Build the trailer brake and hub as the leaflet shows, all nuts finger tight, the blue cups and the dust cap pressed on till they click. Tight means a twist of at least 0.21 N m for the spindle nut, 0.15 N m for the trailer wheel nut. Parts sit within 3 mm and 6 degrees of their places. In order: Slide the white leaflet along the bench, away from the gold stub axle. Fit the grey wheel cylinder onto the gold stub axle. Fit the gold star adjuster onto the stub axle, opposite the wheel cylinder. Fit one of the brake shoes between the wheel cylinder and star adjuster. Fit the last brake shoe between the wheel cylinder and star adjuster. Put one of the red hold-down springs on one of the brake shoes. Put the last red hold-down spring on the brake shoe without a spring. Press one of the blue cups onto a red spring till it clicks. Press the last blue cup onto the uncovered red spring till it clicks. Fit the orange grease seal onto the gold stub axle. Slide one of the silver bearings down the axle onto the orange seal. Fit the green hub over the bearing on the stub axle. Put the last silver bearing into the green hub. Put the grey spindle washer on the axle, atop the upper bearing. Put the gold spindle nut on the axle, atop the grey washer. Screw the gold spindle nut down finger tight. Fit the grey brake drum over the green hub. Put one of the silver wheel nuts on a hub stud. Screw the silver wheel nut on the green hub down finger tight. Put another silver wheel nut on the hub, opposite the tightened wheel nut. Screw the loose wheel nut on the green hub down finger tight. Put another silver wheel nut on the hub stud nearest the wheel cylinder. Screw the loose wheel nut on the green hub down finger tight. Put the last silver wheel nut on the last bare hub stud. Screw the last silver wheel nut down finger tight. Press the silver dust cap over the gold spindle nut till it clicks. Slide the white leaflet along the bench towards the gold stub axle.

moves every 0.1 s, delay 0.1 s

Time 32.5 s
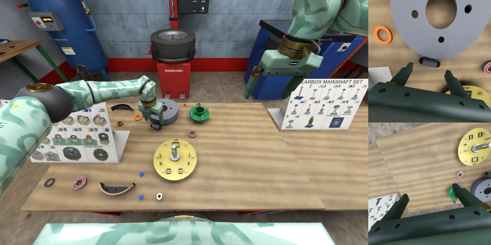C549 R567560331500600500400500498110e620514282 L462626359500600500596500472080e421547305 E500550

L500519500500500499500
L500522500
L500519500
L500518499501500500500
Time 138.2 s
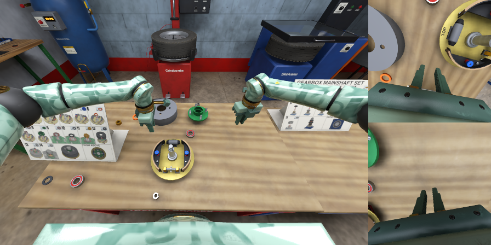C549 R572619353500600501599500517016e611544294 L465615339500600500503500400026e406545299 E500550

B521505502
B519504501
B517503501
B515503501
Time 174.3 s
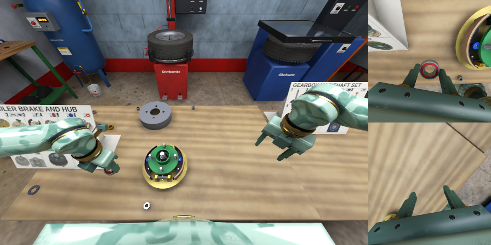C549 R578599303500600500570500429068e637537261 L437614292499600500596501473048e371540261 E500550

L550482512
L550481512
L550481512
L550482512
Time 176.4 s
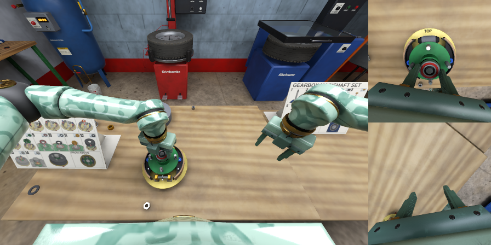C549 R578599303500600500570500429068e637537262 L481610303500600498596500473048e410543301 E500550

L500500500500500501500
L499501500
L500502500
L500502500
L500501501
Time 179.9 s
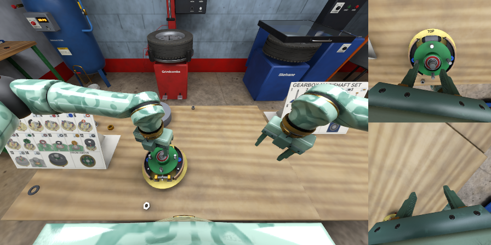C549 R578599303499600500570500429068e636537261 L477604303499600498596501473052e408539300 E500550

L449502490
L447507490
L446510490
L446511490
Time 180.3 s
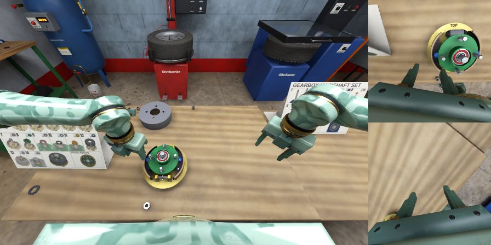C549 R578599303499600500570500429068e637537261 L456605299500600499596500473052e389538287 E500550

L446511490
L447511489
L447511489
L447511490
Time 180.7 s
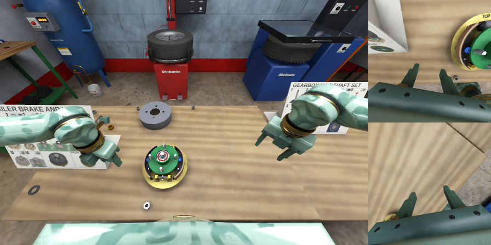C549 R578599303499600500570500429068e637537261 L436610295500600499596500473052e373538265 E500550

L446511490
L446511490
L446511490
L447511490
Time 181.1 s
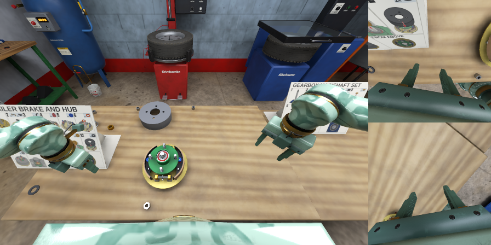C549 R578599303499600500570500429068e637537261 L411615290500600499596500473052e366539241 E500550

L447511490
L447511489e502501465
L447511489e502502470
Re500497500 L447511490e502502476
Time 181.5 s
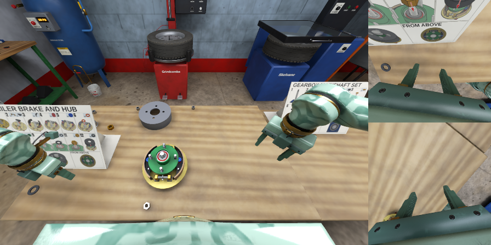C549 R578599303499600500570500429068e637537261 L391619286500600499596500473052e365538224 E500550

L447510490
L447510490501500500500
L447511490
L447511491
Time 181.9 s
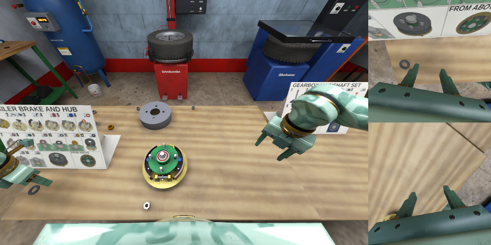C549 R578599303500600500570500429068e637537262 L366625281501600500596499473052e366539216 E500550

L449511491e499502502
L459514492e498503506
L471516494e499503510
L485510498e499501508
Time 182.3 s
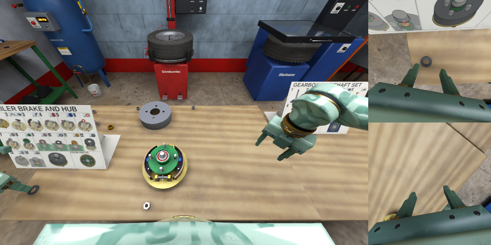C549 R578599303500600500570500429068e637537261 L347630277501600500596499473052e366539217 E500550

L495503500500500501500e501501502
hold
hold
hold
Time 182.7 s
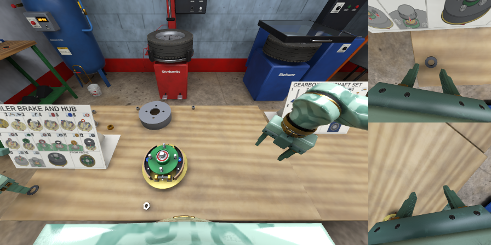C549 R578598303500600500570500429068e637536261 L344631277500600500596500473052e366539219 E500550

hold
L502507500
L503514501
L503516502
L502515502
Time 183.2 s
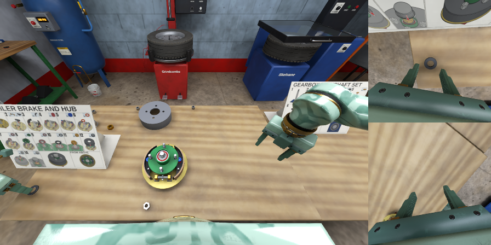C549 R578598303500600500570500429068e637536261 L345634277500600500596500473052e366539221 E500550

L501516500e499498514
L500516500e499498515
L500510499e499499510
R500500500
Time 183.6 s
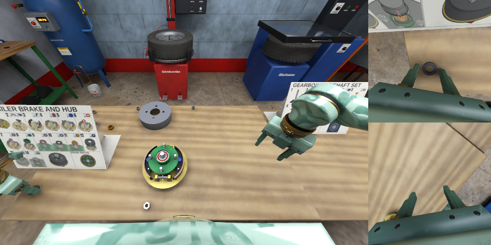C549 R578599303500600500570500429068e637537262 L345642278500600500596500474052e365540227 E500550

hold
L500500500500500500460
L500500500500500500460
L500500500500500500460
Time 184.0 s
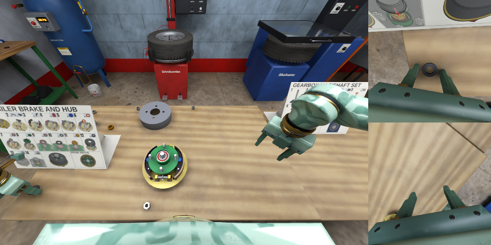C549 R578599303500600500570500429068e637537262 L345643278500600500596500474046e365540228 E500550

L500500500500500500490
L500500500500500500490
L500500500500500500490
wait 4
L510486502
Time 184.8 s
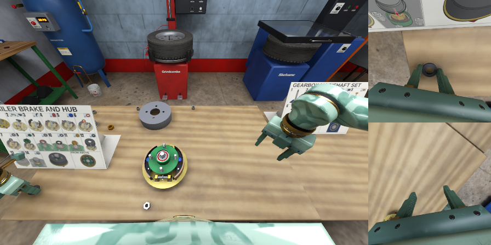C549 R578599303500600500570500429068e637537262 L345643278500600500596500473037e365540228 E500550

L522473504
L536472506
L548479508500500500500
L554484510
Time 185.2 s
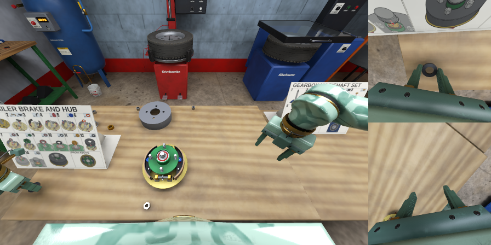C549 R578599303500600500570500429068e637537262 L351636279500600500596500473037e366538221 E500550

L555485511
L556485510500500499500
L556485509
L555485509
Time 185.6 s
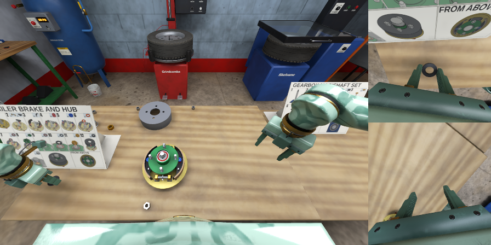C549 R578599303500600500570500429068e637537262 L377628284499600500596501473037e365537222 E500550

L555485510
L555485510
L555485510
L555485510
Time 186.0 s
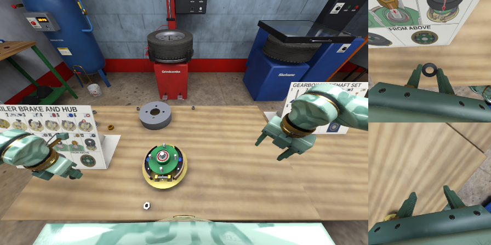C549 R578599303500600500570500429068e637537262 L397623287499600500596500473037e365538231 E500550

L555485510e506502546
L555485510
L555485510
L556485509500500499500
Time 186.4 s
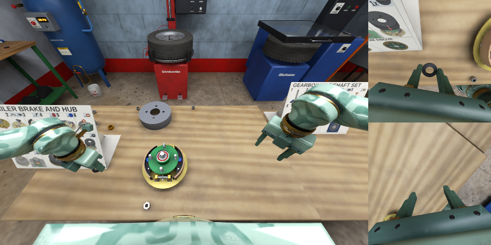C549 R578599303500600500570500429068e637537262 L423615292499600500596501473037e368540251 E500550

L555485509
L555485509
L555485510
L555484510
